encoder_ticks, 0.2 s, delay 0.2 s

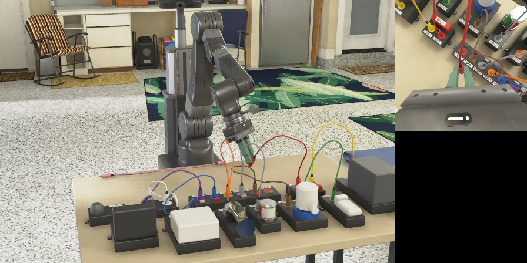R joints -4 25 83 19 53 -46, 596 35 121, 33 29 -90, 66 -75 0, 13. Torso joints 328. Base. Camera 2094 -545 710, -92 25 -30, 27 96 -1
2003,2332,2988,2269,2645,1520,13,328,0,0,2048

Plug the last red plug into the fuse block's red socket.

2022,2370,3052,2661,2364,1245,0,328,0,0,2048
